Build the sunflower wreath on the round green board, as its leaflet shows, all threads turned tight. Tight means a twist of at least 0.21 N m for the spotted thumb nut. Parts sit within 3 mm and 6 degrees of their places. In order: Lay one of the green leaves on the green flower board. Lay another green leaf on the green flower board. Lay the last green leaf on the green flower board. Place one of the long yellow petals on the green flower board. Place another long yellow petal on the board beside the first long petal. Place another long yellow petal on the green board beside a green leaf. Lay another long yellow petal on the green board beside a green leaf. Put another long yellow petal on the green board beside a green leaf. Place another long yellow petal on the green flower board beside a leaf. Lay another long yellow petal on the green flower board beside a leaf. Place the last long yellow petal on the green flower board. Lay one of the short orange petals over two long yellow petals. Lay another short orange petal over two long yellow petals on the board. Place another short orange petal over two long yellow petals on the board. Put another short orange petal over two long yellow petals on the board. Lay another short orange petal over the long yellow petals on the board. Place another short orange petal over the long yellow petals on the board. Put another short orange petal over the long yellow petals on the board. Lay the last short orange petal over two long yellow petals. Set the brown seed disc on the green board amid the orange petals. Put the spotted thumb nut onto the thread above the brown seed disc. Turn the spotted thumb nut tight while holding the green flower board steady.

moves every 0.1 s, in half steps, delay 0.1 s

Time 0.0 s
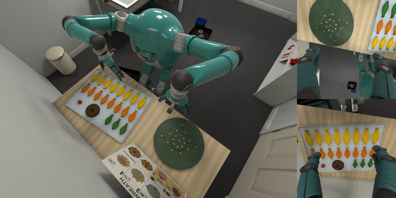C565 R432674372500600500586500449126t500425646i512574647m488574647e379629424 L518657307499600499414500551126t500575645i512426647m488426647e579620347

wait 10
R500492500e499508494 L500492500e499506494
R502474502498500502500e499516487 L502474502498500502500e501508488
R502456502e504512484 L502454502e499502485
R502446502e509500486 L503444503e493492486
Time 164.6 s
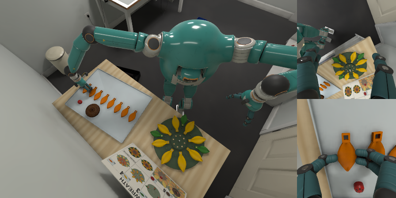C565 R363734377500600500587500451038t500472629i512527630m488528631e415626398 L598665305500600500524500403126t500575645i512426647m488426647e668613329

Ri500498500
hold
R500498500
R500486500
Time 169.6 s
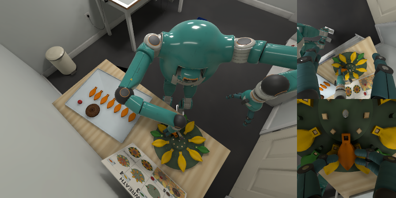C565 R526728295498600504412500452036t500473630i512526631m488527631e460649319 L598665305500600500524500403126t500575645i512426647m488426647e668613329

R502504502
R500504502
hold
R498502500
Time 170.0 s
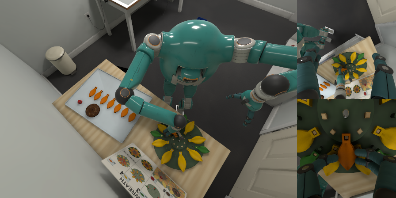C565 R526729295498600504412500452036t500473629i512526631m488527631e460649319 L598665305500600500524500403126t500575645i512426647m488426647e668613329

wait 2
R500500500
hold
Rt500502499m500498499
Rt500499500i500499500m500499500
Rt500498500i500502500m500502500
Rt500497500i500503500m500503500
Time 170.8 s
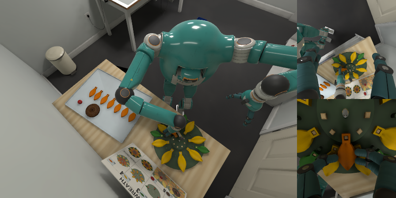C565 R526729295498600504412500452036t500473630i512526630m488527631e460650319 L598665305500600500524500403126t500575645i512426647m488426647e668613329

Ri500504500
Rt500498500
hold
hold
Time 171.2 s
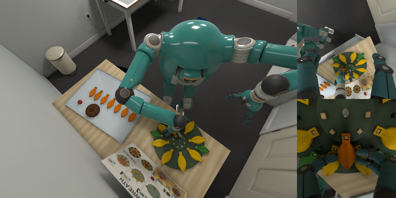C565 R526729295498600504412500452043t500470629i512530631m488529631e460650319 L598665305500600500524500403126t500575645i512426647m488426647e668613329

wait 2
R500486500495500497500t500498500i500501500m500502500
R498472502491500496500
R486460509i500501500
R467456517498506500500
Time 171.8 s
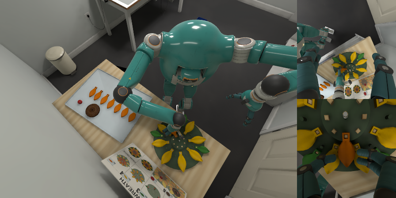C565 R525725295500600500412500452045t500468629i512530631m488531631e458648320 L598665305500600500524500403126t500575645i512426647m488426647e668613329

R438462531500534500500
R408472545500566498500
R387486556500590498500e400474580
R377496562502602500500e400472594
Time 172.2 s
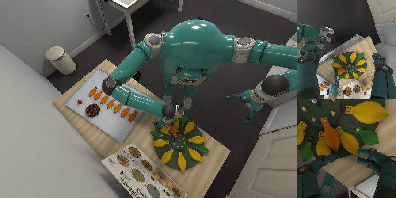C565 R510718302501600499401500483046t500468629i512531631m488531631e445642328 L598665304500600500524500403126t500575645i512426647m488426647e668613329

R375500562502606500500
R377500562502606500500
R375500562502608502500
R373500563502608502500
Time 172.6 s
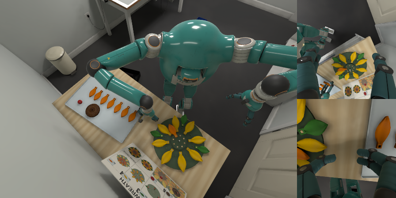C565 R483718316501600500419501558046t500468629i512531631m488531631e425637351 L598665305500600500524500403126t500575645i512426647m488426647e668613329

R375500562500606500500
R377500562500606500500
R375498562500608502500
R375498562502606502500
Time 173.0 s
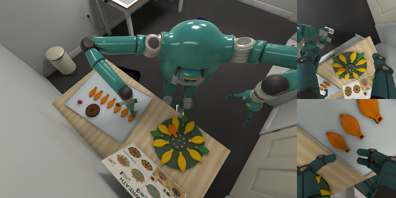C565 R456718329501600499485501599046t500468629i512531631m488531631e415629380 L598665305500600500524500403126t500575645i512426647m488426647e668613329

R375500562502606500500
R375500564500608500500
R375500562500606502500e518470574
R375500562500604502500e517480561
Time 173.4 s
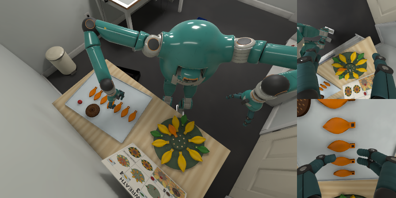C565 R429718342500600500561500579046t500468629i512531631m488531631e417618402 L598665305500600500524500403126t500575645i512426647m488426647e668613329

R375498562500606500500e516484547
R375500564500606500500e513486532
R375508562500606502500e505494513
R377518560500602502500e498504498
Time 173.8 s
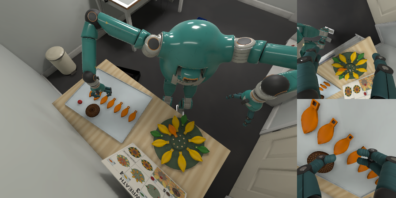C565 R403718355500600500599500512046t500468629i512531631m488531631e421615412 L598665305500600500524500403126t500575645i512426647m488426647e668613329

R391524553500590500500e491512486
R407524546502574500500
R431520533500542502500
R456522523502514502500
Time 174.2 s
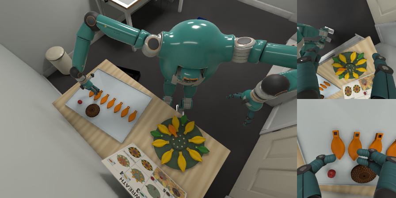C565 R380723366501600500588499452046t500468629i512531631m488531631e419617410 L598665305500600500524500403126t500575645i512426647m488426647e668613329

R479514510
R493510503
hold
hold
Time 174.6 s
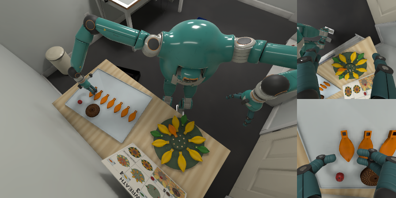C565 R376726368500600500587500450046t500468629i512531631m488531631e418619407 L598665305500600500524500403126t500575645i512426647m488426647e668613329

hold
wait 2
R497512503500492500500
R496522507500484500500
R497528505500486500500
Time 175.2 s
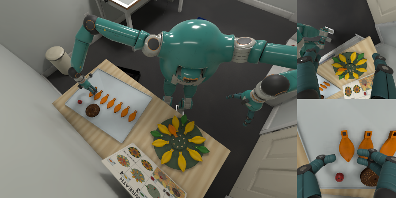C565 R376727368500600500588500452046t500468629i512531631m488531631e418619407 L598665305500600500524500403126t500575645i512426647m488426647e668613329

R497526503
R493518505500498500500
R488508506
R484502507
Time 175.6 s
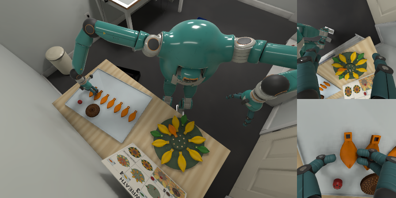C565 R375732370500600500591500458046t500468629i512531631m488531631e417621404 L598665305500600500524500403126t500575645i512426647m488426647e668613329

R486500507
R498500502500506500500
R507498495500510500500
R507498495
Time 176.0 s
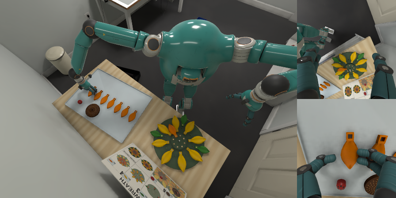C565 R373732371500600500590500457046t500468629i512531631m488531631e416622403 L598665305500600500524500403126t500575645i512426647m488426647e668613329

hold
hold
R500500500
R500500500500502500500
hold
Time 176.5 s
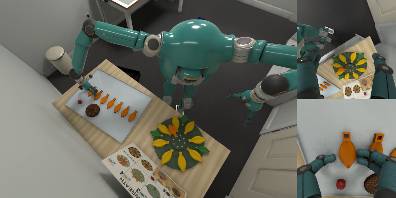C565 R374732370500600500589500454046t500468629i512531631m488531631e416621403 L598665305500600500524500403126t500575645i512426647m488426647e668613329

hold
R502500498
R504504499500498500500
R504510499
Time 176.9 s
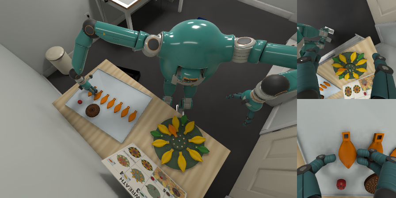C565 R374732370500600500588500453046t500468629i512531631m488531631e417621403 L598665305500600500524500403126t500575645i512426647m488426647e668613329

R502514500
R500510500
hold
R500504500
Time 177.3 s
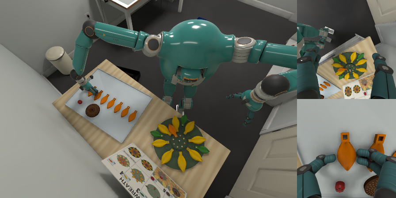C565 R375734370500600500589500454046t500468629i512531631m488531631e416622402 L598665305500600500524500403126t500575645i512426647m488426647e668613329

hold
Rt500506500i500496500m500496500
Rt500507500i500495500m500495500
Ri500495500m500495500
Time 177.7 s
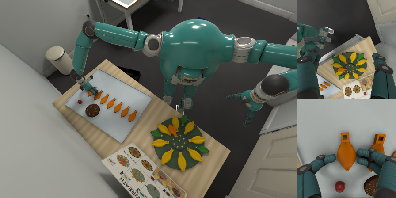C565 R375734370500600500589500454044t500469629i512530631m488530630e416622402 L598665305500600500524500403126t500575645i512426647m488426647e668613329

Rt500499500i500495500m500500501
Rt500500499i500499499m500499499
Rt500502499i500498499m500498499
Rt500503499
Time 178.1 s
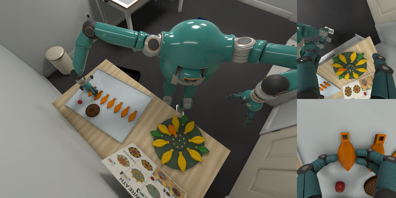C565 R375734370500600500589500454039t500471629i512526631m488528631e416622402 L598665305500600500524500403126t500575645i512426647m488426647e668613329

Rt500503499m500498500
hold
Rm500497500
hold
R500500500
R500490500
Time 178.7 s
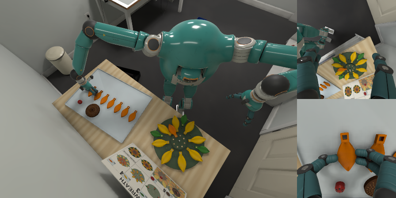C565 R375734370500600500589500454037t500472629i512526630m488528630e416622402 L598665305500600500524500403126t500575645i512426647m488426647e668613329

R502474498
R512454492i500497499
R528442484500494500500
R554444469500466500500t500503499e517476543
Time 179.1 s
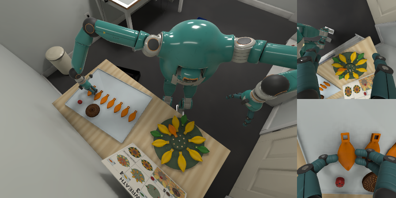C565 R376729369500600500589500454036t500473629i512526630m488527630e417620406 L597665305500600500524500403126t500575645i512426647m488426647e668613329

R578456454500432500500m500498499e516482537
R595474442500406498500e510490521
R605488438500392498500e502498502
R607496436500388498500e496504491
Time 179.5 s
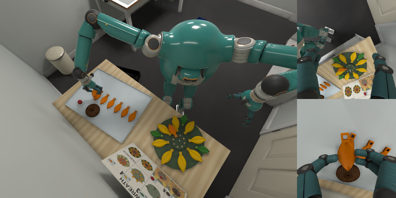C565 R391719361500600500600500497036t500473629i512526630m488527630e421615413 L598665305500600500524500403126t500575645i512426647m488426647e668613329

R608502439500388498500
R606502438500388498500
R609502437500386500500
R609502437500386500500
